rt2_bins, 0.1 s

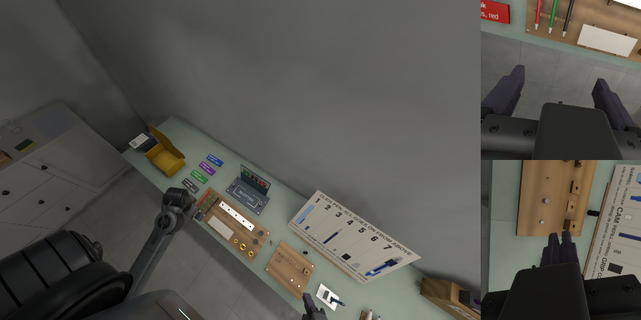R 233 -282 106, 54 28 -79, 73 30 61, 5. L 234 314 211, 0 0 -100, 0 -100 0, 94. Base. Camera 216 37 970, 42 28 -86, 55 -84 0

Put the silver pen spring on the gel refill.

0 131 121 134 149 124 111 239 128 128 128 128 128 128 0 128 128 128
